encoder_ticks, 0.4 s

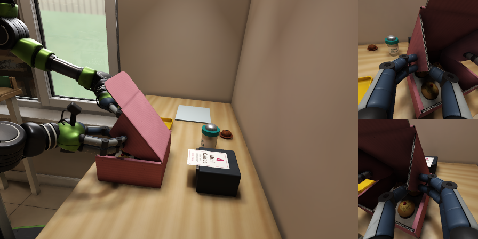R joints 6 -25 89 97 -54 -17, 454 -142 132, 97 12 -21, 12 -99 0, 0, tips 0 -11 145, 12 9 146, -12 5 144. L joints -4 -9 78 87 -70 -11, 495 16 133, 79 -57 -22, -59 -81 0, 1, tips 0 10 144, 12 -10 146, -12 -7 144. Torso joints 835. Base. Camera 511 -622 418, 17 89 -42, 98 -15 8
2121,1764,3065,3154,1435,1856,0,0,-11,145,12,9,146,-12,5,144,2002,1942,2934,3041,1247,1918,1,0,10,144,12,-10,146,-12,-7,144,835,0,0,2048

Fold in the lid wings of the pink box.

2145,1808,2908,3270,1358,1643,0,0,-3,142,12,-6,140,-12,3,143,2021,1990,2757,3132,1201,1708,0,0,3,141,12,6,140,-12,-5,143,835,0,0,2048
